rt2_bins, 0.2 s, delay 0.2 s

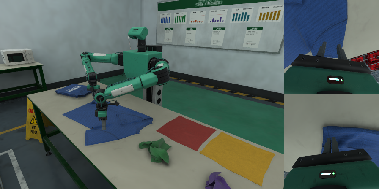R 436 -252 855, -1 0 -100, -55 83 0, 5. L 677 274 886, -1 0 -100, 59 81 -1, 37. Base. Camera 1148 1065 1459, -67 -64 -37, -70 72 0

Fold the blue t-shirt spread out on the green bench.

0 127 128 119 128 128 139 255 134 133 129 128 128 106 176 128 128 128
